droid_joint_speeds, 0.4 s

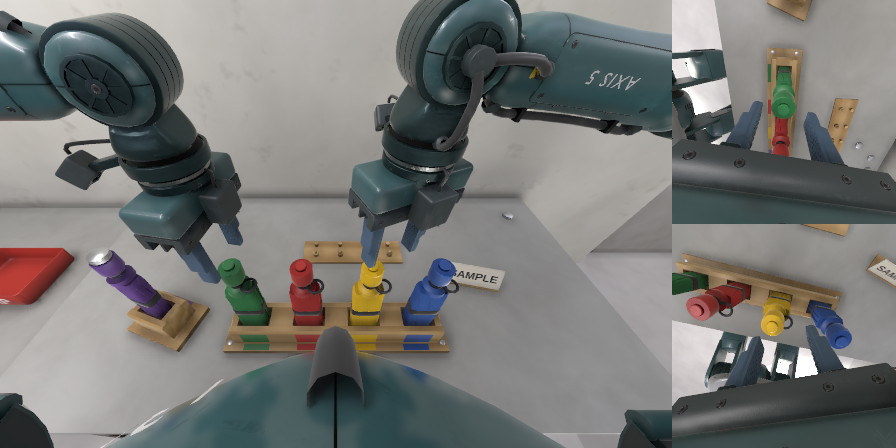R joints 105 32 -79 123 -69 96 -111, 308 -70 258, -1 4 -100, 43 -90 -4, 52. L joints 120 48 -97 131 115 -88 161, 308 149 244, 0 0 -100, 98 -18 0, 52. Torso joints 348. Base. Head 0 45. Camera 111 0 499, 71 0 -71, 0 -100 0

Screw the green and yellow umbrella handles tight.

[-0.16, -0.22, 0.10, -0.07, -0.13, 0.16, -1.52, 0.52, 0.00, 0.00, 0.00, 0.00, 0.01, 0.00, 0.00, 0.53, -0.003, 0.000, 0.000, 0.000, 0.00, 0.00]
